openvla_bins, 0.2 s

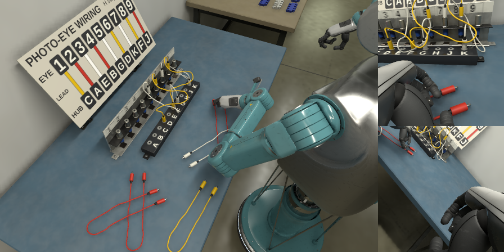R 601 -329 1136, 0 60 80, -97 -20 15, 14, tips 17 26 106, 17 67 108, 6 44 74. L 161 -102 1175, -3 3 100, 100 -5 3, 15, tips 18 -26 106, 18 -67 107, 6 -44 74. Base. Camera 909, 0 -60 -80

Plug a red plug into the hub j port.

128 128 128 128 128 128 37 128 128 128 128 128 128 128 128 128 127 126 144 128 128 128 38 128 128 128 128 128 128 128 128 128 128 128 128
